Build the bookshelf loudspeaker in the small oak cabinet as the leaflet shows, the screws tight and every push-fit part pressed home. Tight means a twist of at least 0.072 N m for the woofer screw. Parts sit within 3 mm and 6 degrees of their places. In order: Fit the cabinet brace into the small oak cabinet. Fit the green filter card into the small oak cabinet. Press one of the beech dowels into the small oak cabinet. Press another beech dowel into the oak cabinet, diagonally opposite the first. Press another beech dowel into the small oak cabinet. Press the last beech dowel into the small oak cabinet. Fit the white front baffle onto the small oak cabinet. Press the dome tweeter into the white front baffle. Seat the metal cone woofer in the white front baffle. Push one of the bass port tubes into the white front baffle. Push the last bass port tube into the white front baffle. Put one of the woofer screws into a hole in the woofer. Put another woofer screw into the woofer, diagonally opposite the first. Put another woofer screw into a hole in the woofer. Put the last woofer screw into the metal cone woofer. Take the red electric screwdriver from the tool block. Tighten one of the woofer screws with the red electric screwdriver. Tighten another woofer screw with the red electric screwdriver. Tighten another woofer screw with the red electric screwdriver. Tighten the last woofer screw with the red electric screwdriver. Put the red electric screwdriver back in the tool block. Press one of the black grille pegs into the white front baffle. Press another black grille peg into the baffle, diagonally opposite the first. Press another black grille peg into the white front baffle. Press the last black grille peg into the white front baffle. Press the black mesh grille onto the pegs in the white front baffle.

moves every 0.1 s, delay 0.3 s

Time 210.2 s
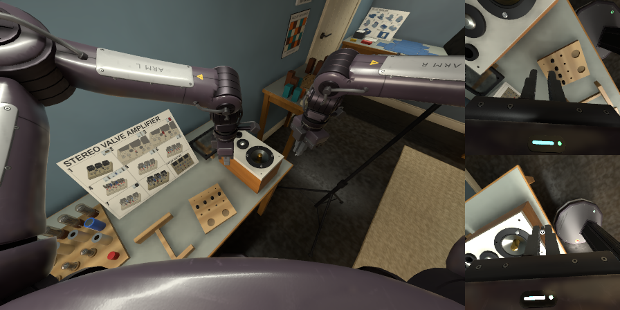C552 R557613343500600500532499405008e601521287 L491615332500600500500500400018e427518300 E500552

R463509529500512500500 L452490490e463496478
R464511528501512500500 L452490491e464498477
R469515524501511500500 L455490492e468500477
R477520519501509501500 L459491492e473501478
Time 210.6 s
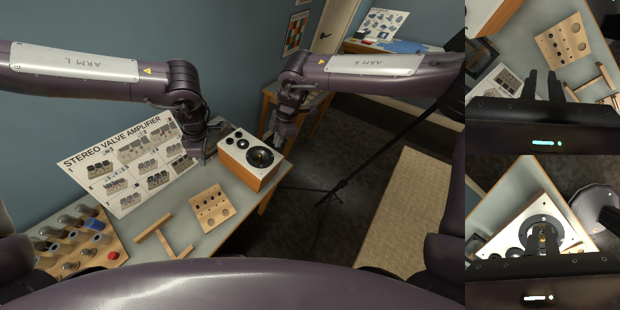C552 R543616355500600499516499401008e589524297 L472611329500600500500500400018e414516294 E500552

R488520510 L470493493
R497516503501501500500 L482495495
R502509500 L493498497
L499499498
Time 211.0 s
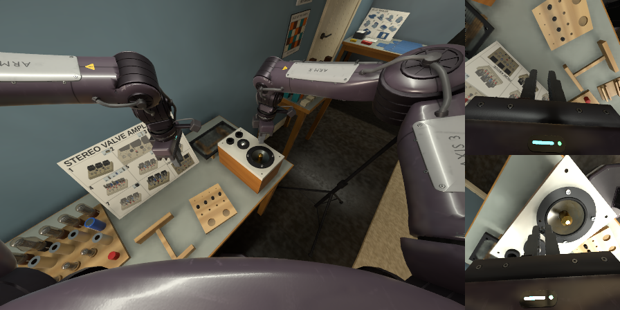C552 R531624365500600499501499400008e573531305 L454607325501600500500500400018e399516282 E500552

hold
hold
hold
hold
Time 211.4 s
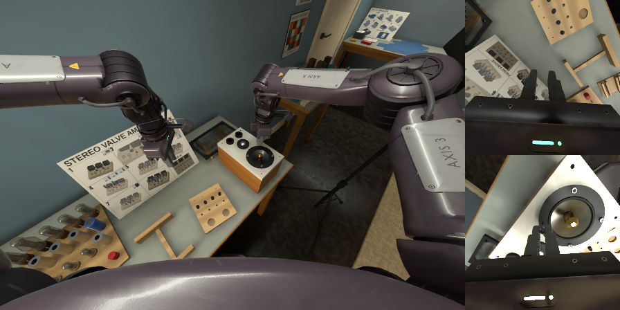C552 R530628366500600500500500400008e570534306 L450607325500600500500500400018e395516279 E500552

R502499498 L502499499
L503499499
R502500498
hold
R501499498
hold
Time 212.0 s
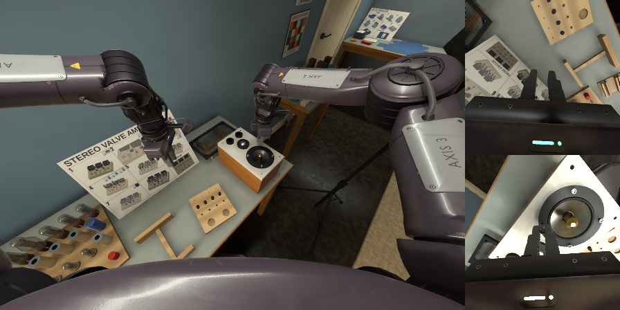C552 R531628366500600500501500400008e571534306 L451607325500600500500500400018e395516279 E500552

R501500498
R501502498
R501504499
R501505499
R501505498
R501504498
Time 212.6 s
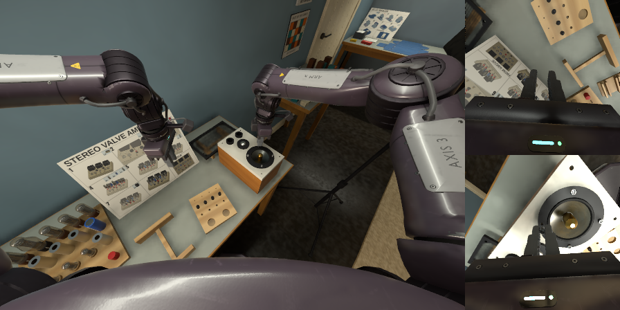C552 R531628365500600500501500400008e571534306 L451607325500600500500500400018e395516279 E500552

R501504499
R501505499
R500506498
R500504499
